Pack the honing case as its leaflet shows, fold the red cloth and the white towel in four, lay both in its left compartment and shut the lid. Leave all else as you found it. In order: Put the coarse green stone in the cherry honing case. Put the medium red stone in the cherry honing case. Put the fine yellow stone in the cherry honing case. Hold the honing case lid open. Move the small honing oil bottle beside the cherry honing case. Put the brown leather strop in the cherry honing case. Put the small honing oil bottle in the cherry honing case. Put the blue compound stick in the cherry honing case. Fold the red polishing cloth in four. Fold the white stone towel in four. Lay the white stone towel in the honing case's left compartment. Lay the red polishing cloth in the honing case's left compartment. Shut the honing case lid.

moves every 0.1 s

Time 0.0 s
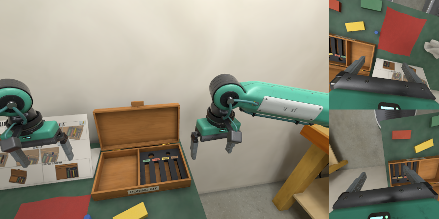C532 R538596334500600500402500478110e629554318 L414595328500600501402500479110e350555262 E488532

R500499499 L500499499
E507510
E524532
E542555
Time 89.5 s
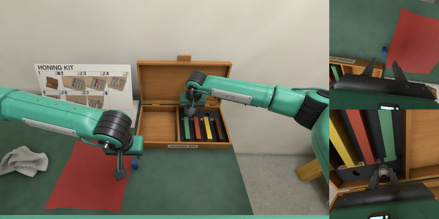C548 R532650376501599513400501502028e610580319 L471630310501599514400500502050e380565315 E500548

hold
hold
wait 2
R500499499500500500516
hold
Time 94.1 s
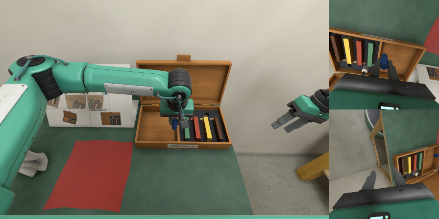C548 R602613327466594500406466501049e663558243 L513624344500599513400500501021e418562332 E500548

L544498534
L544498535
L544498534
L544499534
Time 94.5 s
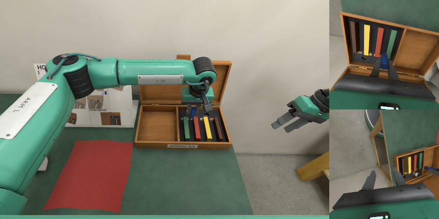C548 R602613326466594500406466501049e663558243 L533624359500599513400500501021e439562334 E500548

L544499534
L542503533
L539508531
L530516524
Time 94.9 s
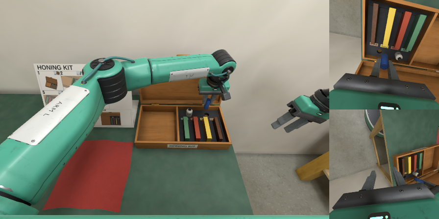C548 R602613326466594500406466501049e662558243 L551626373500599512400500501021e462564331 E500548

L520523516
L509527508
L501527503
L498521500
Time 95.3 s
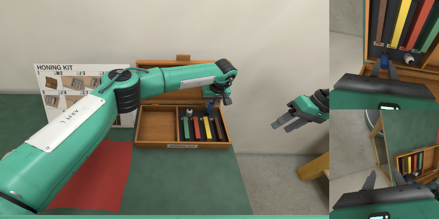C548 R601613326466594500406466501049e662558243 L555637376500599513400500501021e471569328 E500548

L498514499
L499506499
hold
hold
L498499499
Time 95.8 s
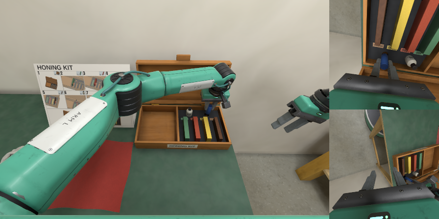C548 R601613326466594500406466501049e662558243 L555640376500599514400500501021e472572327 E500548

hold
hold
R498499499
L498498499
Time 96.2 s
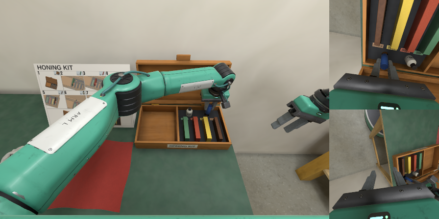C548 R601613326466594500406466501049e662558243 L555640376500599514400500501021e472572327 E500548

R498498499
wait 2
R499499499
L499500498
L499502498
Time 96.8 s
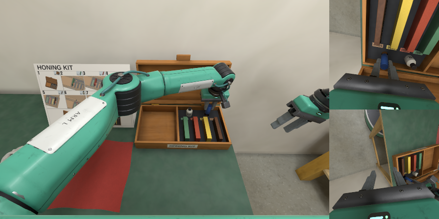C548 R601613326466594501406466501049e662558243 L554640376500599514400500501021e471572327 E500548

L499503498
L499503498
L499503499
L499504499
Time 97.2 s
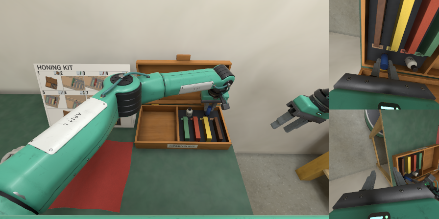C548 R601613326466594500406466501049e662558243 L554642376500599513400500501021e472573327 E500548

L499504499
L499503499
L498503499
L498504498
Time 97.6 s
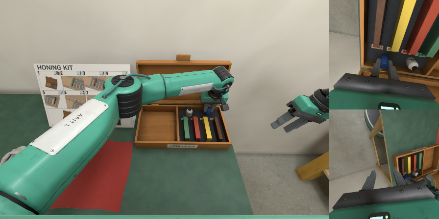C548 R601613327466594500406466501049e662558243 L554644376500599514400500501021e472574327 E500548

L499505498
L499504498500500500500
L499504498
L499504498
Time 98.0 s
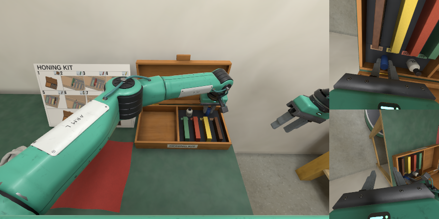C548 R601613326466594500406466501049e662558243 L554646376500599514400500501021e472575326 E500548

L499504498
L499504498
L499503498
hold
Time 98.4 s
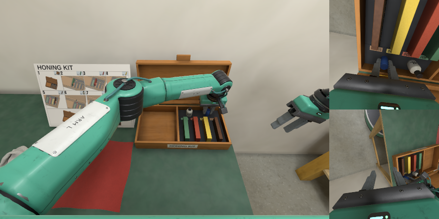C548 R601613327466594501406466501049e662558243 L554648376500599514400500501021e473576326 E500548

L499499498
hold
hold
hold
hold
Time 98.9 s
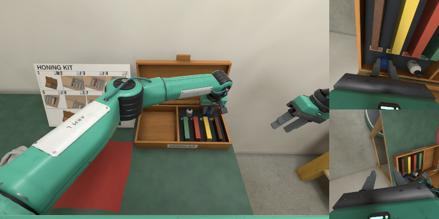C548 R601613326466594500406466501049e662558243 L554648376500599514400500501021e472576326 E500548

hold
L500499498500500500515
hold
hold
hold
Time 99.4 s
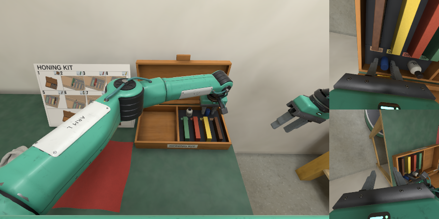C548 R601613326466594501406466501049e662558243 L554648376500599514400500501036e473576326 E500548

R497499498500501500500 L498494498
R493501497499504499500 L498487496
R486504495498509498500 L497477494500499500500
R478507492498515497500 L494467489500497499500
